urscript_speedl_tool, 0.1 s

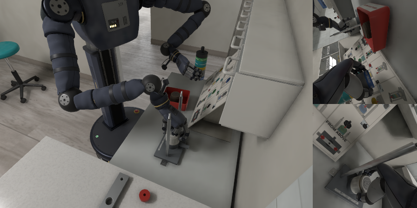R 68 585 461, -8 98 -18, 92 0 -40, 51, tips 15 12 125, 24 77 126, 6 77 126, -10 43 56, -22 41 51. L 218 547 825, 93 34 -14, 14 0 99, 49, tips 16 -14 125, 21 -78 126, 4 -78 125, -12 -77 122, -27 -76 109. Camera 661, 0 68 74, 100 0 0

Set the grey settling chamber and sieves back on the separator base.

speedl(in_tool([0.000, 0.000, 0.000, 0.00, 0.00, 0.00]), a=5) # right
rq_move(111) # right
set_thumb([-0.001, -0.016, 0.001]) # right
set_index([0.001, 0.018, 0.000]) # right
set_middle([0.000, 0.013, 0.001]) # right
set_ring([0.000, 0.000, 0.000]) # right
set_little([0.000, 0.000, 0.000]) # right
speedl(in_tool([0.020, -0.123, -0.060, 0.15, 0.00, 0.06]), a=5) # left
rq_move(163) # left
set_thumb([0.000, 0.000, 0.000]) # left
set_index([0.000, 0.000, 0.000]) # left
set_middle([0.000, 0.000, 0.000]) # left
set_ring([0.000, 0.000, 0.000]) # left
set_little([0.000, 0.000, 0.000]) # left
